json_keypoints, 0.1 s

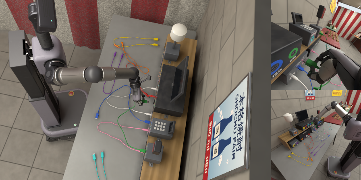R 544 -336 223, 43 -22 -88, -42 -91 3, 7, tips 16 24 92, 15 49 93, 6 38 52, -9 36 46. Base. Camera 254 -946 1816, 15 40 -91, 98 -21 7
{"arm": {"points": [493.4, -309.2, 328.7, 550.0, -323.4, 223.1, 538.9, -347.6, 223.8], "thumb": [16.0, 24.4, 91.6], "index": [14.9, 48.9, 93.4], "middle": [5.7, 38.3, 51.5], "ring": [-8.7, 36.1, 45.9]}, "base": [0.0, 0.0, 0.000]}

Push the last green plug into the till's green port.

{"arm": {"points": [519.1, -318.5, 330.6, 572.7, -337.8, 224.5, 564.1, -355.8, 225.3], "thumb": [16.5, 40.1, 83.7], "index": [18.9, 31.9, 82.4], "middle": [5.7, 38.3, 52.5], "ring": [-8.7, 36.1, 46.9]}}
